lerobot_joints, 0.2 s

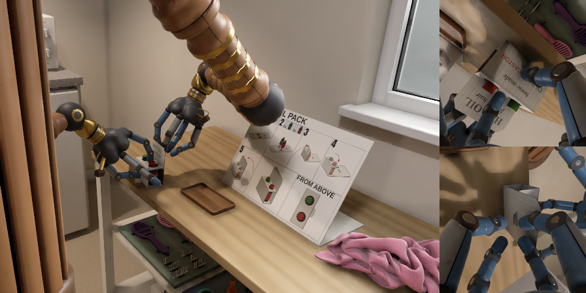R joints 39 47 -78 81 77 -97 -52, 613 -97 105, -38 37 -85, 6 92 38, 32, tips 0 -26 179, 26 0 178, 0 25 179, -25 0 179. L joints -22 -14 0 114 20 -56 -27, 550 -37 54, 52 -52 -68, -48 48 -74, 41, tips 0 31 179, 146 0 157, 0 -30 178, -146 0 157. Torso joints 442. Base. Camera -530 -529 603, 91 20 -37, 24 -97 6
{"right_j1.pos": 39.1, "right_j2.pos": 47.1, "right_j3.pos": -78.3, "right_j4.pos": 80.5, "right_j5.pos": 77.4, "right_j6.pos": -96.7, "right_j7.pos": -52.4, "right_grip.pos": 16, "right_thumb_x.pos": 0.0, "right_thumb_y.pos": -25.7, "right_thumb_z.pos": 178.9, "right_index_x.pos": 25.7, "right_index_y.pos": 0.2, "right_index_z.pos": 178.3, "right_middle_x.pos": 0.0, "right_middle_y.pos": 25.5, "right_middle_z.pos": 178.9, "right_ring_x.pos": -25.5, "right_ring_y.pos": 0.1, "right_ring_z.pos": 178.6, "left_j1.pos": -22.0, "left_j2.pos": -14.0, "left_j3.pos": -0.3, "left_j4.pos": 114.0, "left_j5.pos": 19.8, "left_j6.pos": -56.3, "left_j7.pos": -26.9, "left_grip.pos": 21, "left_thumb_x.pos": 0.0, "left_thumb_y.pos": 30.5, "left_thumb_z.pos": 179.0, "left_index_x.pos": 146.2, "left_index_y.pos": 0.0, "left_index_z.pos": 157.4, "left_middle_x.pos": -0.1, "left_middle_y.pos": -30.4, "left_middle_z.pos": 178.5, "left_ring_x.pos": -146.2, "left_ring_y.pos": 0.0, "left_ring_z.pos": 157.3, "t1.pos": 442.3, "forward.pos": 0.0, "left.pos": 0.0, "turn_left.pos": 0.0}

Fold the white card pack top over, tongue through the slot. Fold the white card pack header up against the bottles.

{"right_j1.pos": 39.4, "right_j2.pos": 47.2, "right_j3.pos": -79.2, "right_j4.pos": 81.3, "right_j5.pos": 78.0, "right_j6.pos": -96.2, "right_j7.pos": -51.6, "right_grip.pos": 16, "right_thumb_x.pos": 0.0, "right_thumb_y.pos": -25.8, "right_thumb_z.pos": 178.9, "right_index_x.pos": 25.6, "right_index_y.pos": 0.2, "right_index_z.pos": 179.3, "right_middle_x.pos": 0.1, "right_middle_y.pos": 25.6, "right_middle_z.pos": 179.0, "right_ring_x.pos": -25.6, "right_ring_y.pos": 0.1, "right_ring_z.pos": 178.6, "left_j1.pos": -22.0, "left_j2.pos": -14.0, "left_j3.pos": -0.3, "left_j4.pos": 114.1, "left_j5.pos": 19.7, "left_j6.pos": -56.5, "left_j7.pos": -26.8, "left_grip.pos": 20, "left_thumb_x.pos": 0.0, "left_thumb_y.pos": 30.5, "left_thumb_z.pos": 179.0, "left_index_x.pos": 146.2, "left_index_y.pos": 0.0, "left_index_z.pos": 157.6, "left_middle_x.pos": 0.0, "left_middle_y.pos": -28.9, "left_middle_z.pos": 178.7, "left_ring_x.pos": -146.5, "left_ring_y.pos": 0.0, "left_ring_z.pos": 157.6, "t1.pos": 441.7, "forward.pos": 0.1, "left.pos": 0.0, "turn_left.pos": 0.0}
